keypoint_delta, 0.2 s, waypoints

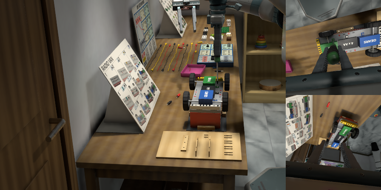R 188 444 1980, -1 75 -66, 100 0 -1, 52. L 296 504 1785, 0 100 0, -26 0 -97, 30. Base. Camera 760, -2 36 93, 100 6 0

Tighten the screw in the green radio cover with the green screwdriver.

R500500500500500500500500500 L500499500525501511475501489 B500500500
